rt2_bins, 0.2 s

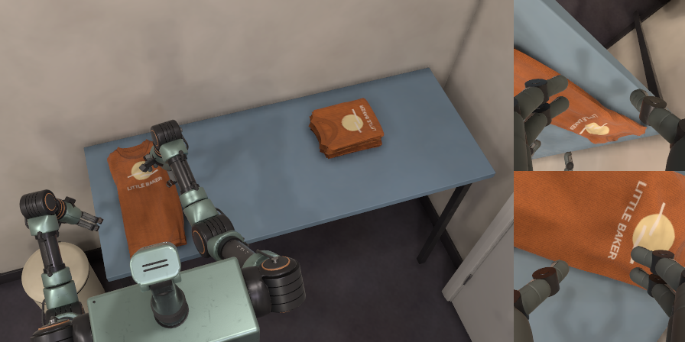R 651 -55 92, 12 17 -98, 87 46 18, 60, tips 0 -39 146, 12 38 146, -12 38 146. L 569 189 89, 24 -35 -90, 74 67 -7, 60, tips 0 39 146, 12 -38 147, -12 -38 147. Base. Camera -376 -33 1616, 52 -17 -84, -30 -95 1

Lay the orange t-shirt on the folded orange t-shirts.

0 127 128 126 126 132 117 133 128 128 128 128 128 128 128 128 128 139 122 126 135 130 117 132 128 128 128 128 128 128 128 128 128 128 128 128
